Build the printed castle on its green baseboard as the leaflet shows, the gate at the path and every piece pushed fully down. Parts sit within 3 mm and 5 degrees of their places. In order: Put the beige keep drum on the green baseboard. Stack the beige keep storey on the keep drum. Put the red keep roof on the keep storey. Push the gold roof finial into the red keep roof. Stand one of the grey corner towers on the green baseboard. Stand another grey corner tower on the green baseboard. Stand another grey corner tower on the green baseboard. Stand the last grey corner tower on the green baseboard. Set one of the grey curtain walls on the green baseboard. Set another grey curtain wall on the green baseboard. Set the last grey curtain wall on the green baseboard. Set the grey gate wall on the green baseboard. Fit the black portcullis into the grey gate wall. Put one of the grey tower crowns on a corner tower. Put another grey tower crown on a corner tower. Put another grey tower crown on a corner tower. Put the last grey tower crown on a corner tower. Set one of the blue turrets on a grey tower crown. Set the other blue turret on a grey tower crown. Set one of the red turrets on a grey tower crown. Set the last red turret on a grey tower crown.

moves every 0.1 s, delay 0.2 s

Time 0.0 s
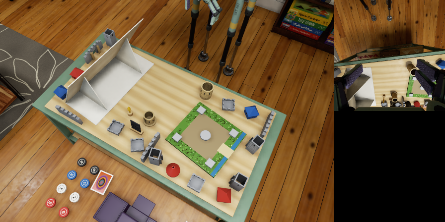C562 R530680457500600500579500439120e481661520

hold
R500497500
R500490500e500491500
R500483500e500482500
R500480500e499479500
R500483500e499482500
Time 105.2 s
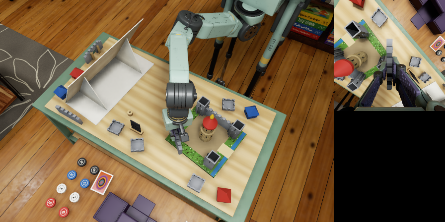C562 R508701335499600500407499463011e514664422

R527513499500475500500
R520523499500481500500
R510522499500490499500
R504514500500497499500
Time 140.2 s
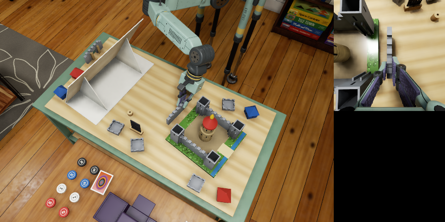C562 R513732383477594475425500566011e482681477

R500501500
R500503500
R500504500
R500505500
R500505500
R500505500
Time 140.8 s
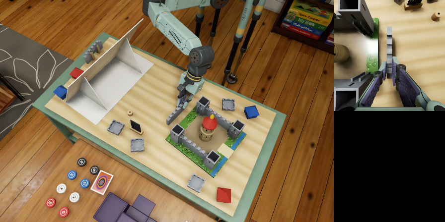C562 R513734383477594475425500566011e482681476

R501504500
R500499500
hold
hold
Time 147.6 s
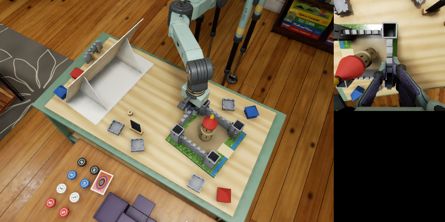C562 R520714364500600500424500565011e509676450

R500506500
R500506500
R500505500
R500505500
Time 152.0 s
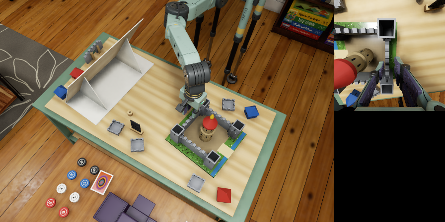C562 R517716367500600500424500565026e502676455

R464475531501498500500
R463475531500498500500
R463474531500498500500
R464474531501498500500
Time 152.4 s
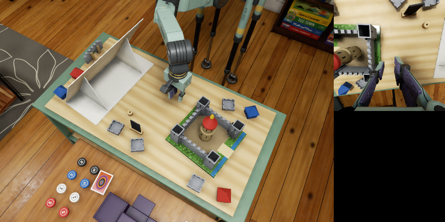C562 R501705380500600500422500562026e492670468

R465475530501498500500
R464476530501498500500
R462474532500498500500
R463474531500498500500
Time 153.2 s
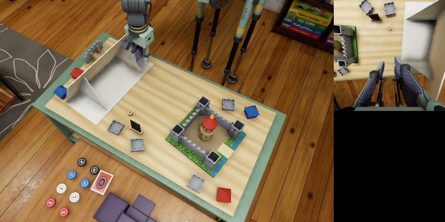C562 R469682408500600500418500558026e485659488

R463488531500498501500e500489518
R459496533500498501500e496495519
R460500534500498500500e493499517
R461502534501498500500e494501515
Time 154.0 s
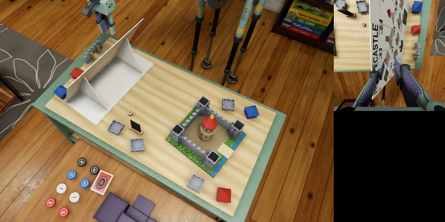C562 R436678436500600500415500553026e481657505

R472539523500499500500
R471540524500498500500
R471540524
R472539524500499500500
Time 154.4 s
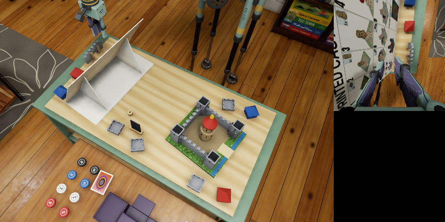C562 R424694446500600500414500551026e475665515

R473539524500498500500
R472539524
R474538522500499501500
R478534518500499501500
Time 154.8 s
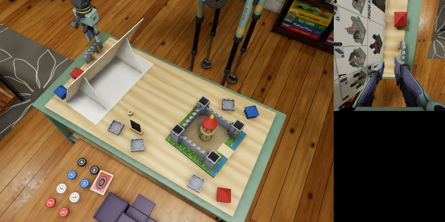C562 R411712457501600500413501548026e471674521

R487525511
R495516504
R498508501
R499504501
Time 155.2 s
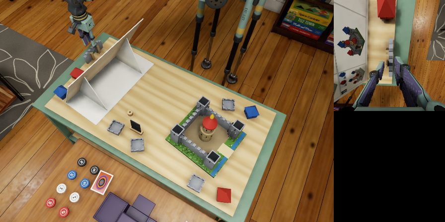C562 R403725464500600500412500548026e469680523

hold
hold
hold
R500504500
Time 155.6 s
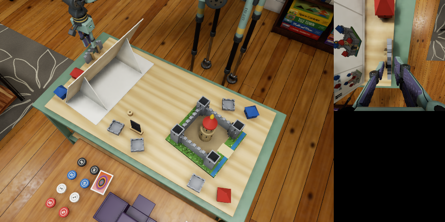C562 R403727464500600500412500548026e469680524

R500509500
R499517500
R499521500
R500518500
R500511500
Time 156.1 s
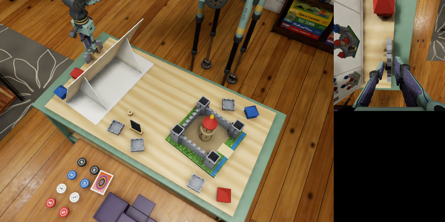C562 R403732464500600500412500548026e468684525

R500505500
hold
hold
R500500500500500500475
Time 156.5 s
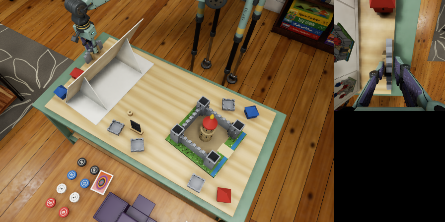C562 R403737464500600500412500548026e468685526

hold
hold
hold
hold
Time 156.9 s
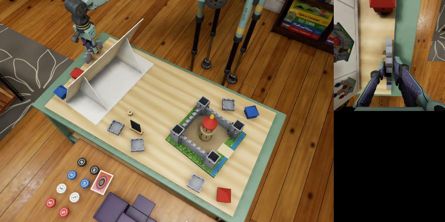C562 R403737464500600500412500548014e468685526

hold
hold
hold
hold
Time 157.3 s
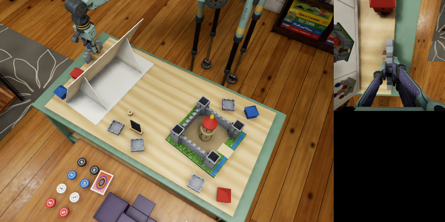C562 R403737464500600500412500548011e468685526

hold
R500493500
R501485500
R506475502
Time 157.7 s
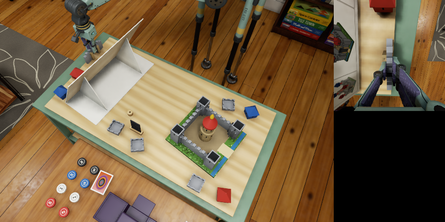C562 R403736464500600500412500548011e468684525

R513469505
R525473510
R536481515499501499500
R542487522500502499500
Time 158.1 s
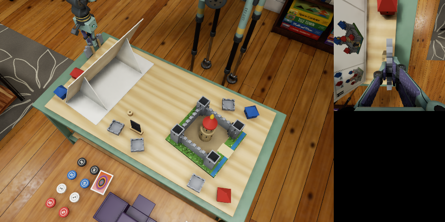C562 R409724466499600500412499548011e470678531

R545489526500502499500
R546489526
R545489527500501498500
R545490528500502498500
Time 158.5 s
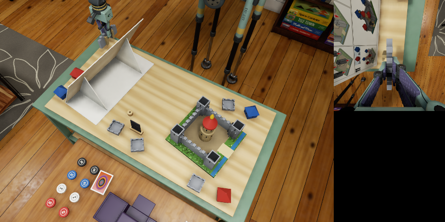C562 R428719477498600500413499550011e477673552

R545490528
R545489527500501499500
R546490526501502499500
R547490522
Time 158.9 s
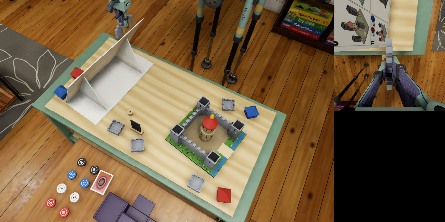C562 R448714489498600499414499551011e487669570

R549490517500501498500
R547490510500501498500
R542491501500502498500
R537492490e497502498
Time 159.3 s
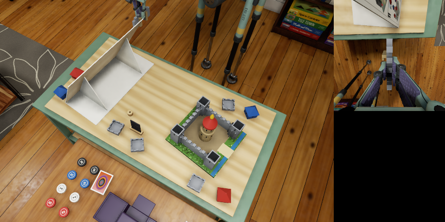C562 R469710496499600500415499553011e498666580

R533492480500501499500e486503487
R527491468500501499500e477500474
R522490458e472496462
R517490452500501500500e469497453
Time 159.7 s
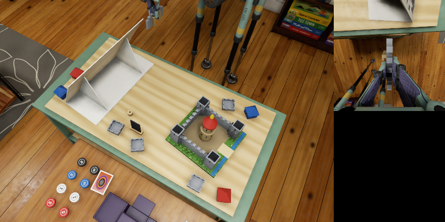C562 R484706488500600500417500555011e493666575

R512490449500502500500e470497447
R507491448
R503493448499501500500
R501498446499502500500e489491450
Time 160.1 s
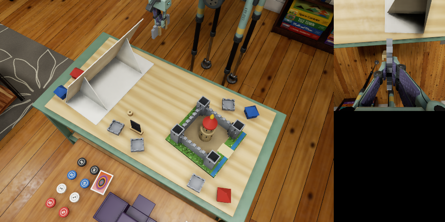C562 R489702466500600501418499557011e482663553

R500505448e485507449
R498508451e487511451
R497509456499501501500e493506459
R498507468
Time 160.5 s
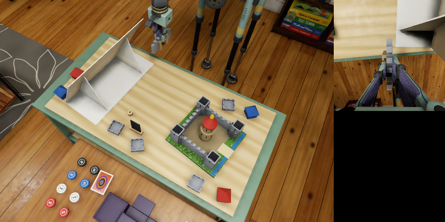C562 R489703443500600501419500558011e476662530

R498504482498501500500
R498502492
R499501496
hold
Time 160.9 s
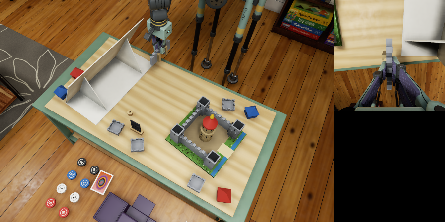C562 R489705434500600500420500559011e475663521

hold
hold
B501501500
B503505500
B507511500
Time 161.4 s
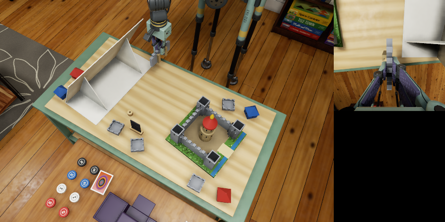C562 R488705433500600500420500559011e475663520

B511517500
B514522500
B517526500
B520530500
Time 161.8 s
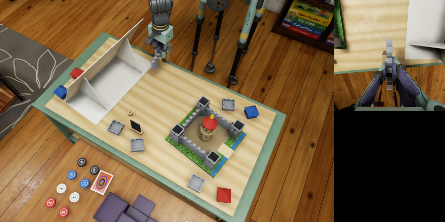C562 R491705425500600499420501559011e478663513

B522534500
B524537500
B526539500
B527541500
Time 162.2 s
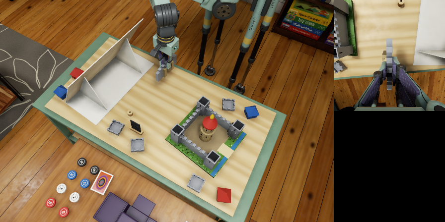C562 R497705409500600500420500559011e484663496

B527542500
B527541500
B527541500
B525538501
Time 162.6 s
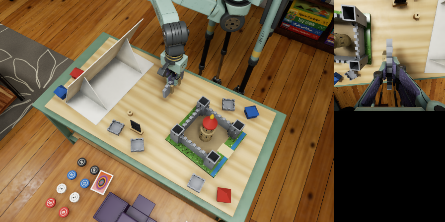C562 R504705388500600500420500559011e491663475

B523535501
B521532500
B519529500
B516525500
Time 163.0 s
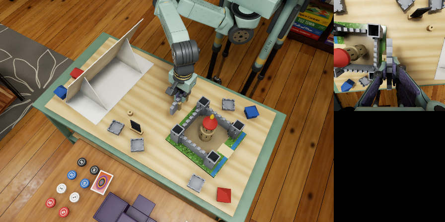C562 R511705370500600500419500559011e497663457

B513520500
B510515500
B506509500
hold
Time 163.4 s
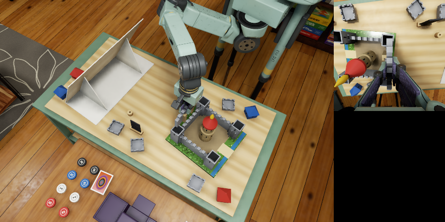C562 R514705359500600500419500559011e501663447

hold
hold
hold
hold
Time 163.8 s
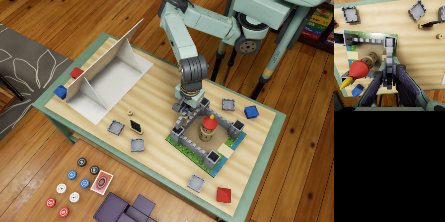C562 R515705358500600500420500559011e501663446

R498499494
R495498485
R494497472500501500500
R495496461
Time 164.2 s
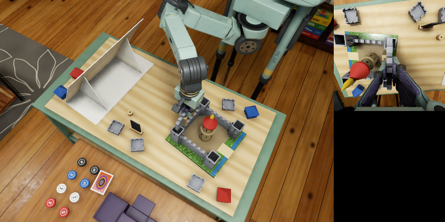C562 R514705355501600500420501559011e502663443

R502495457500501501500
R511494458500502501500
R521494461499502501500
R529495467499501501500
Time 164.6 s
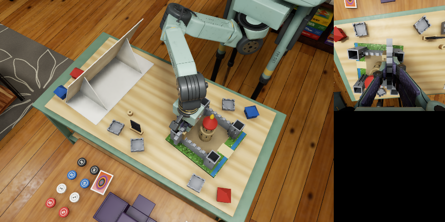C562 R515702337501600501421500561011e505662424

R537495475499501501500
R542495484500502501500
R544494495e507501486
R543495505500501500500e501506491
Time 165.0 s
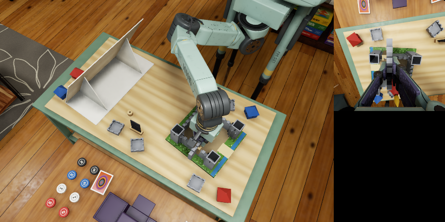C562 R530700326499600501422499563011e512659412

R540498514500501499500e499502500
R536501521500501499500e498497507
R526512522
R518523519501501499500
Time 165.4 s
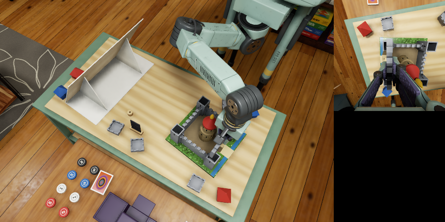C562 R548700331499600500423499564011e512660411

R508522511
R503516504
R500509501
R500505500
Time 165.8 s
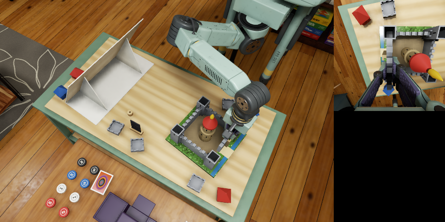C562 R553708336499600501424499565011e509662414

hold
hold
hold
R500501500500500501500
R500503500
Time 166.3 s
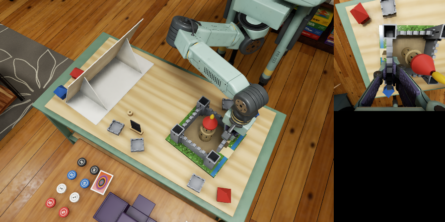C562 R553709336500600501424499565011e509663414

R500504501
R500505501
R500505500
R500505500
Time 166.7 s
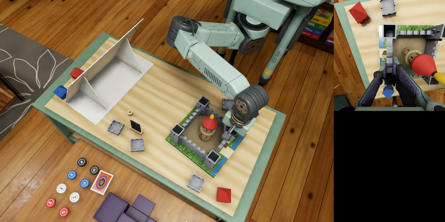C562 R553711337499600501424499565011e509663414

R500506500
R500506500
R500505500
R500505500
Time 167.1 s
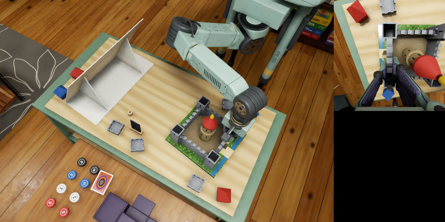C562 R553714336499600501424498565011e508664413

R500505500
R500506500
R500506500
R500505500
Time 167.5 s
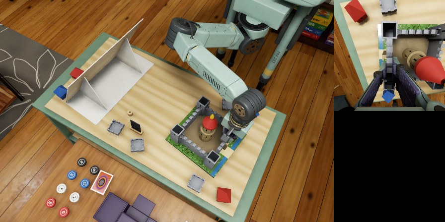C562 R553716336499600501424499565011e508665413

R500505500
R500505500
R500505500
R500504500
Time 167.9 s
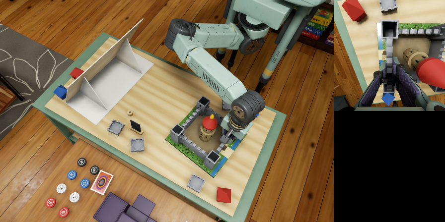C562 R553719336499600501424499565011e507666413

R500502500
hold
hold
R500502500
R500506500500501501500
